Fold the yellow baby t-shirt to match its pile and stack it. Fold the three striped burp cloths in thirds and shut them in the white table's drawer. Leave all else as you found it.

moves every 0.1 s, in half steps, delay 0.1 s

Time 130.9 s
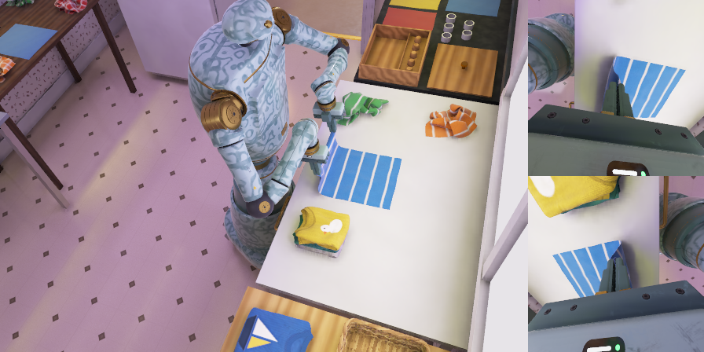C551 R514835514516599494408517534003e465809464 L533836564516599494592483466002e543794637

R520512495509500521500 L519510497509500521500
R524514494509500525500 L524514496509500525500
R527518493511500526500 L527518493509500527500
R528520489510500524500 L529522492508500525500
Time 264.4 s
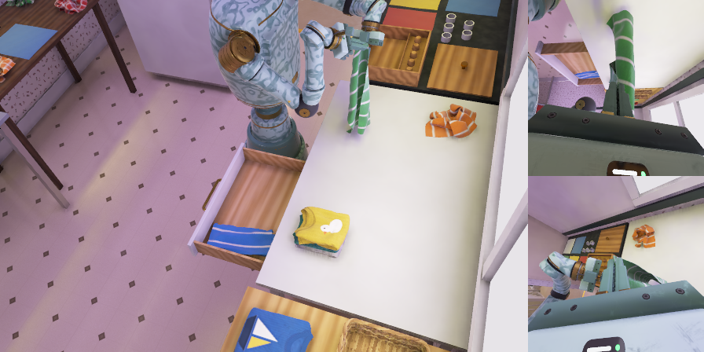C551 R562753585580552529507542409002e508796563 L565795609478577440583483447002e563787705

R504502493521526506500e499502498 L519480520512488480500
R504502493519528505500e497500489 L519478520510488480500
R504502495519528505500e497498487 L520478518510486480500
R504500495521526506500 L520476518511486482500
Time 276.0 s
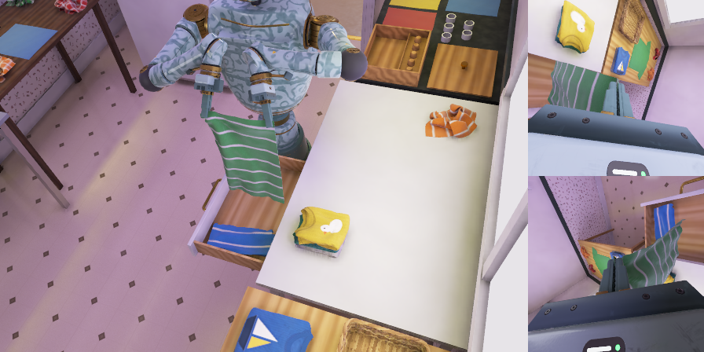C551 R426756516479570432521571567002e375752565 L479757500513567426480429432002e543722525

R498500501 L498500499
R489510501504504501500 L488510497502502499500
R479522500506506500500 L477522492505504497500
R469534500510510501500 L466534486509506496500
R465544500513512499500 L465544484511508497500
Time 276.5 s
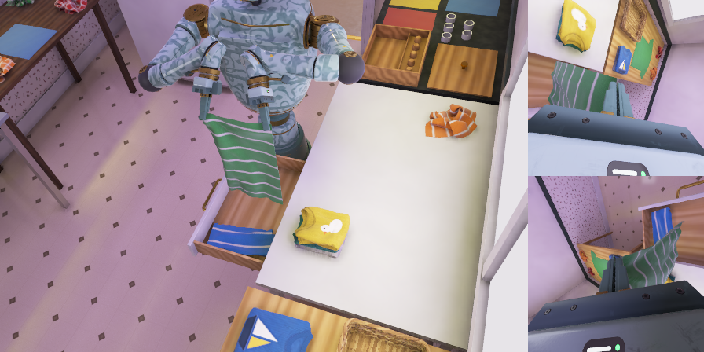C551 R424759516477572435523569569002e374753566 L476760499512568428477431431002e541724524

R475552499515510500500 L475552487511506497500
R488558497513506499500 L488556490510504494500e486550490
R495560495513502499500 L495558495510502494500e492552492
R497562495511502497500 L499562496511502497500
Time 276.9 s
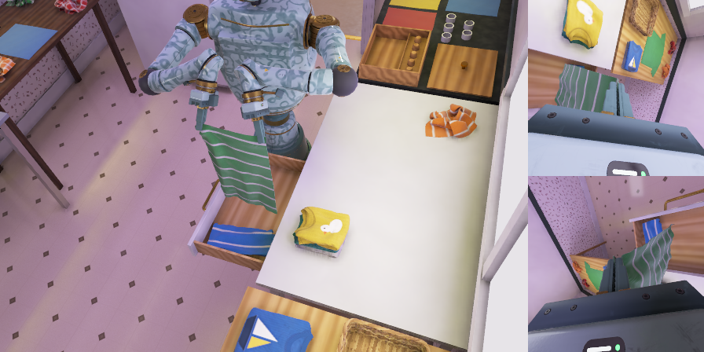C551 R419771515473578444527562574002e372759568 L471771496513574434473438426002e536734522

R499564498512502495500 L499564498511502497500
R501564498511500497500e507548512 L501564498509500496500
R500554500509500498500 L500554500507500496500
R499538502507500498500 L502538501507500498500
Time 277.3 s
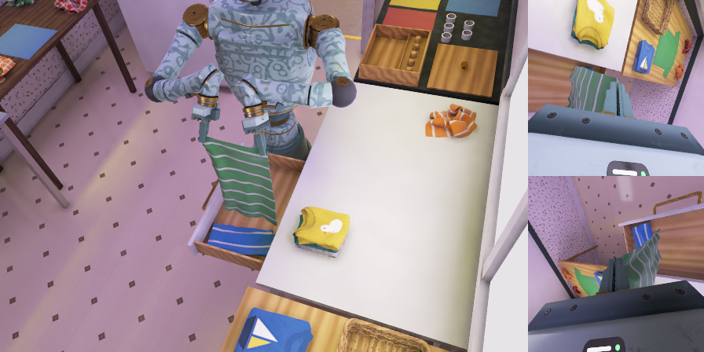C551 R418786514475584452529554579002e374771571 L471786495515579440471445422002e535746521

R499520502 L501518502
hold
hold
hold
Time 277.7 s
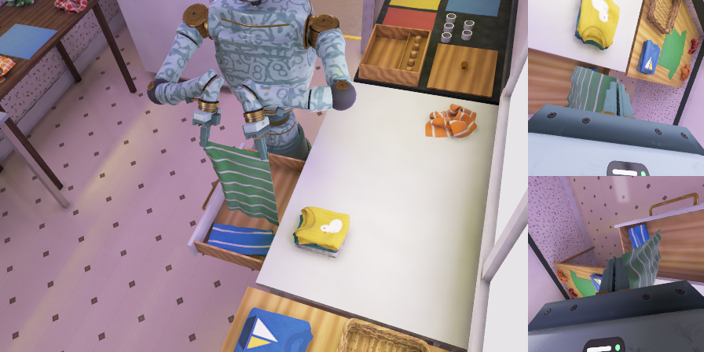C551 R418788514476585453529553580002e375774571 L471789495515580441471447421002e535748521

L500500500
hold
hold
hold
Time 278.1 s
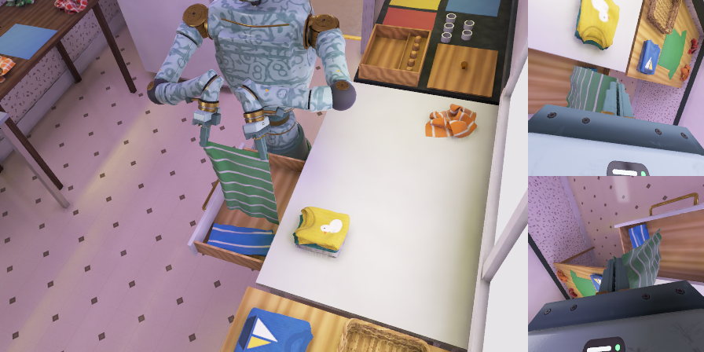C551 R418788514476585453529553580002e375774571 L471789495515580441471447421002e535748521

hold
hold
hold
hold
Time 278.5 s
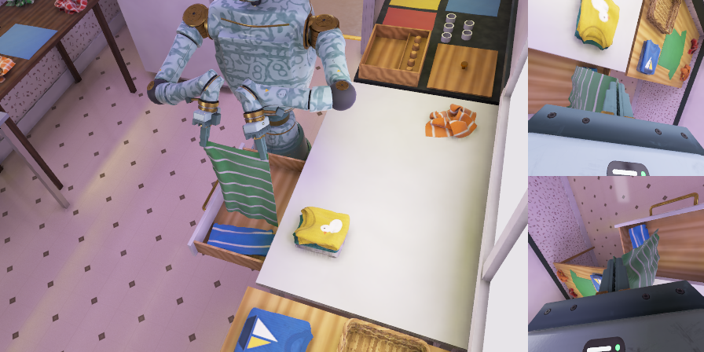C551 R418788514476585453529553580002e375774571 L471789495515580441471447421002e535748521

hold
hold
hold
hold
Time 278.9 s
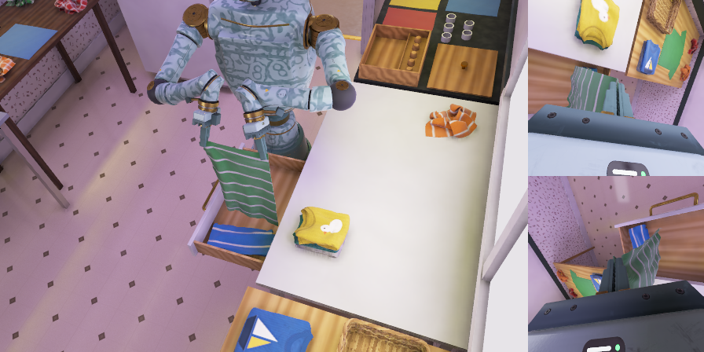C551 R418788514476585453529553580002e375774571 L471789495515580441471447421002e535748521

hold
hold
hold
R494502484 L495502482
R488508468499500502500 L489506466499498498500
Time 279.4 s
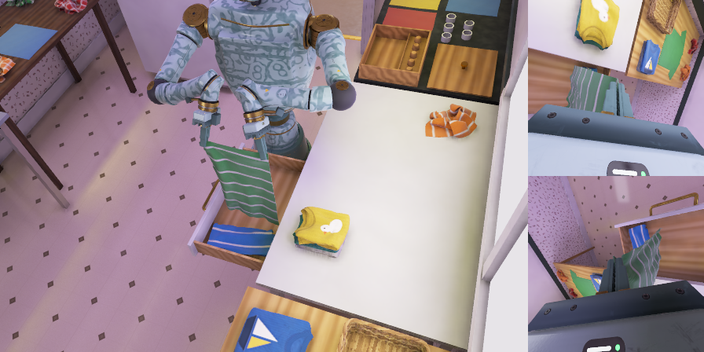C551 R418788514476585453529553580002e375774571 L471789495515580441471447421002e535749521

R488518468498502501500 L486514467
R492524483 L492522483496500499500
R506528516500500500500 L506526514498500499500
R517530542 L517530542502500499500e510514503
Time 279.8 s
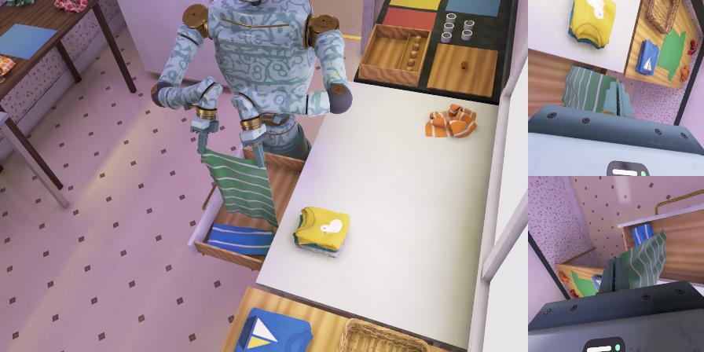C551 R416792509475584452530554579002e377778572 L468792489516579441471446421002e533752521

R522528554504500499500 L522526556505500497500
R522522556507500498500 L521522558507500498500
R520518555509500496500 L522518556507500496500
R521516558509500496500 L522516556509498496500
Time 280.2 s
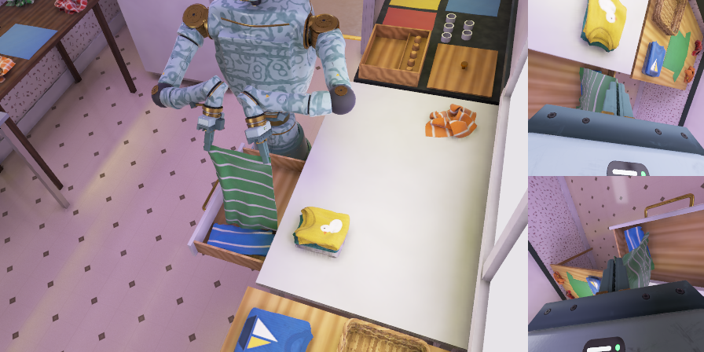C551 R420798518475585454530552580002e376781575 L472798499517580442470448420002e536753521

R522518556509500496500 L521518558509498496500
R520522553507500498500 L520522555509500496500
R519528551509500496500 L518528553509500496500
R519532551509500496500 L519532551509500496500e502512501
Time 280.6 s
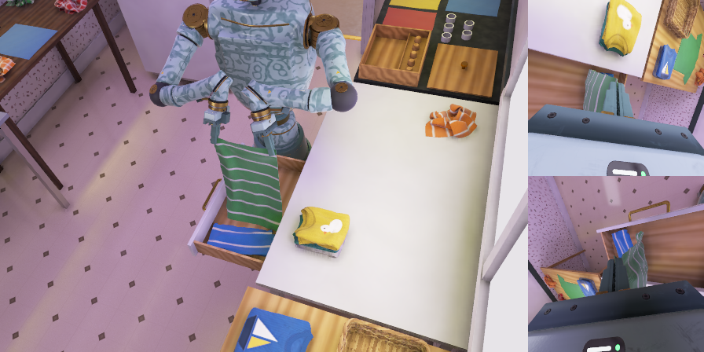C551 R424802530477588459531547583002e374780576 L477802511519583447469454417002e537750521

R518536549509500496500 L518536549509500496500
R518540547509500496500 L518540547511500497500
R516544540512500495500 L515542542511500497500
R515546535512500495500 L515546537512500495500
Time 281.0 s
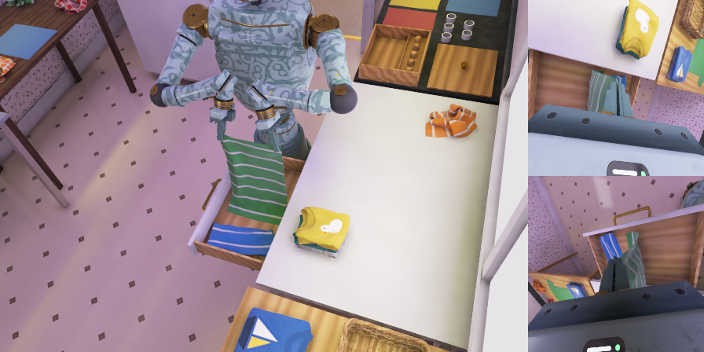C551 R428810540479591465532541586002e373783578 L480810521521585452468460414002e537753521

R512550532514500496500 L512550532512500495500
R510550530514500496500 L511550528514500496500e502542509
R509542521511500497500e506530522 L507542521512500495500e504540507
R506530514507500498500 L504530514507500496500
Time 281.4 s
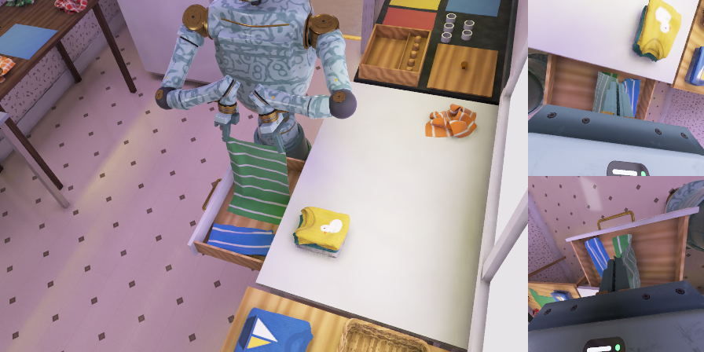C551 R431820547482595473533531589002e375792583 L483820528524589460467469411002e537760522

R502516507 L502516507504500499500
hold
hold
hold
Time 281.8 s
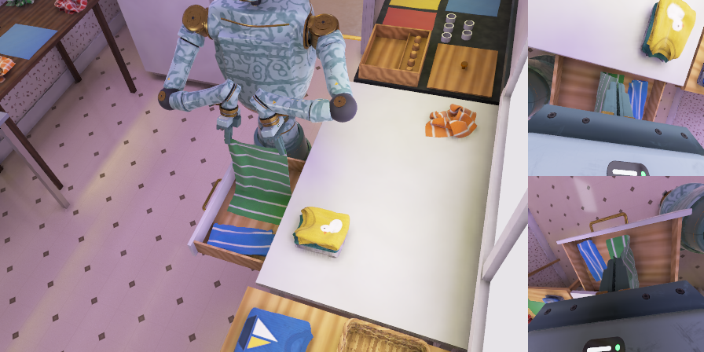C551 R431824549483596476533528590002e376795586 L484824530525590464467473410002e537764523

hold
hold
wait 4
R502514501505500497500 L503514503502500499500
R504530501507500496500 L506530502505500495500
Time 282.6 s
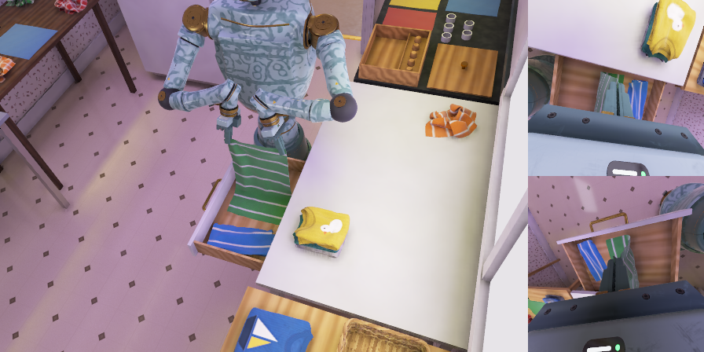C551 R431824549483596476533528590002e376795586 L484824529525590464466473410002e537764523

R504542499507500496500 L506540500508500494500
R500544492507500496500 L500542492507498496500
R492540475507500496500 L492540475505498497500
R485534458507500498500e516518511 L485534456504500499500
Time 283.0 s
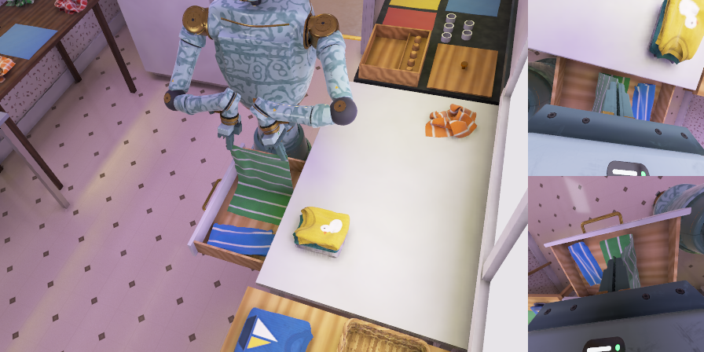C551 R432833548487598483534521592002e379802591 L484833528529591469466479408002e538769525

R481532449504500499500e518510503 L480532447504502499500
R480530445504500499500e526516503 L479530442504502499500
R480530447502500499500e537522508 L480528447502500499500
R480530451502500499500e545526510 L480528451502500501500
